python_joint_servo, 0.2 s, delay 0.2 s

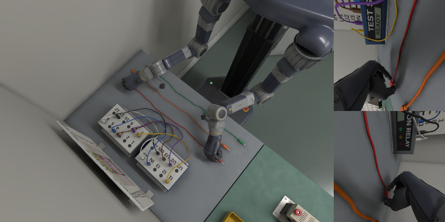R joints 15 16 -10 91 -33 -61 -19, 542 -389 13, 3 -73 -68, 100 4 0, 9, tips 15 30 124, 15 63 125, 7 43 74, -10 40 66, -21 39 60. L joints -19 17 0 90 -48 -75 -2, 533 231 14, 4 73 -68, -100 6 0, 9, tips 15 -30 124, 15 -64 125, 7 -44 74, -10 -40 66, -21 -39 59. Torso joints 615. Base. Camera 765 182 1082, -22 -26 -94, -68 73 -5
right.servo_j([0.269, 0.276, -0.179, 1.589, -0.571, -1.061, -0.338])
right.gripper.move(0.009)
right.move_thumb(0.015, 0.030, 0.124)
right.move_index(0.015, 0.063, 0.125)
right.move_middle(0.007, 0.043, 0.074)
right.move_ring(-0.010, 0.040, 0.066)
right.move_little(-0.021, 0.039, 0.060)
left.servo_j([-0.325, 0.289, -0.004, 1.573, -0.842, -1.317, -0.036])
left.gripper.move(0.009)
left.move_thumb(0.015, -0.030, 0.124)
left.move_index(0.015, -0.064, 0.125)
left.move_middle(0.007, -0.044, 0.074)
left.move_ring(-0.010, -0.040, 0.066)
left.move_little(-0.021, -0.039, 0.059)
torso.move(0.615)
base.move(0.000, 0.000, 0.000)

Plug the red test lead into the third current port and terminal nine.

right.servo_j([0.268, 0.275, -0.179, 1.583, -0.573, -1.057, -0.334])
right.gripper.move(0.008)
right.move_thumb(0.016, 0.032, 0.124)
right.move_index(0.016, 0.062, 0.125)
right.move_little(-0.021, 0.039, 0.059)
left.servo_j([-0.325, 0.290, -0.004, 1.561, -0.843, -1.310, -0.029])
left.gripper.move(0.008)
left.move_thumb(0.015, -0.032, 0.124)
left.move_index(0.016, -0.062, 0.125)
